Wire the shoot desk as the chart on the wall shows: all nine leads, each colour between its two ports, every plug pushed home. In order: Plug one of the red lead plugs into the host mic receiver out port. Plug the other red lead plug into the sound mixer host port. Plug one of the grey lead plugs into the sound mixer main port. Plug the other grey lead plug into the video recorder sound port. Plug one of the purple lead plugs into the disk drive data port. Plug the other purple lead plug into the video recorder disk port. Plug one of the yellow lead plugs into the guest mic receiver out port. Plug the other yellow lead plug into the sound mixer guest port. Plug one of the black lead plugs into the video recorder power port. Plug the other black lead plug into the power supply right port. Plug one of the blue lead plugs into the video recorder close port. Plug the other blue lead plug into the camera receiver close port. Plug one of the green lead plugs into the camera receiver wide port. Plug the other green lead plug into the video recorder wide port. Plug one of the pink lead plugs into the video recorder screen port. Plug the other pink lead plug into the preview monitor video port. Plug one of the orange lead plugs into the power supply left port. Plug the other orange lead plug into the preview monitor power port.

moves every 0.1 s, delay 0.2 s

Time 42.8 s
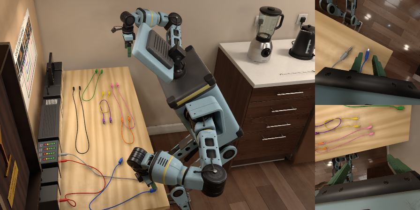C536 R466724698499600500479500598110e535685730 L510780485532593517546500411029e565728450

L497489505500504500500
L493478510500509500500
L487480518500516500500e470497502
L483490524500522500500
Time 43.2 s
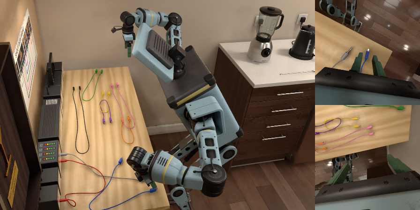C536 R466724698499600500479500598110e535685730 L510778486532593516544500410029e564728450

L481502526500524500500
L482513526500523500500
L486520520500517500500
L491521514500510500500
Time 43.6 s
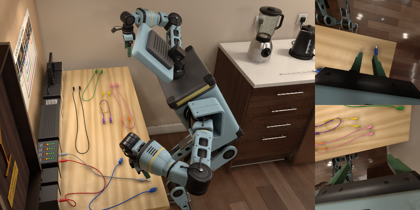C536 R466724698499600500479500598110e535685729 L502773495535593506516500401029e548729452

L496513507500504500500
hold
hold
hold
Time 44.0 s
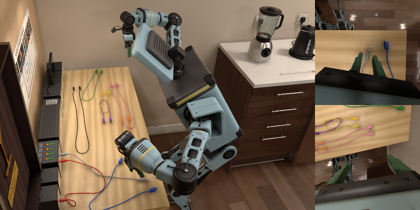C536 R466724698499600500479500598110e535685729 L498781501536593499499500400029e539733454

L499510498
L499519496
L500520497
L500516499
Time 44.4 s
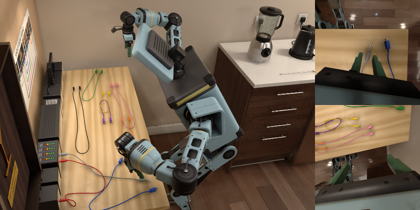C536 R466724698499600500479500598110e535685729 L498783500536593500499500400029e539733454

L500514500
L500513500
L500508500
hold
